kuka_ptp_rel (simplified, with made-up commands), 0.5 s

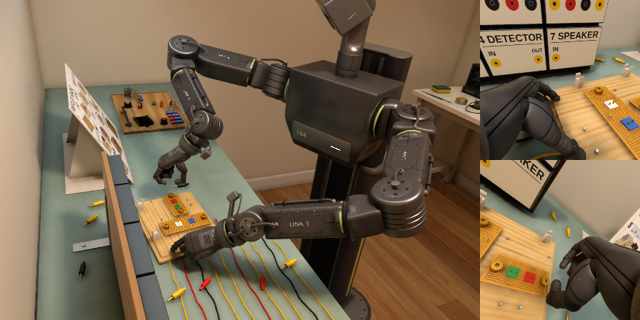R joints 111 55 -128 129 50 -81 118, 460 -251 64, 0 1 -100, 81 -59 0, 12, tips 14 22 90, 14 56 92, 5 37 61, -8 35 53, -19 33 48. L joints 83 27 -108 90 63 -17 77, 552 -56 26, -19 -62 -76, -95 30 -1, 57, tips 13 11 103, 13 -80 106, 5 -36 62, -9 -33 56, -18 -33 51. Torso joints 646. Base. Camera 1036 514 679, -65 -58 -48, -69 72 8

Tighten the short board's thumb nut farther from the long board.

R: PTP_REL {A1 1.68, A2 -0.56, A3 -1.48, A4 0.07, A5 0.72, A6 0.69, A7 0.40}
R: SET_little({little_x 0.7, little_y -0.1, little_z 1.3})
L: PTP_REL {A1 0.13, A2 0.03, A3 -0.02, A4 0.08, A5 0.14, A6 -0.04, A7 -0.03}
L: GRIP(54.5)
SET_torso({t1 -0.9})
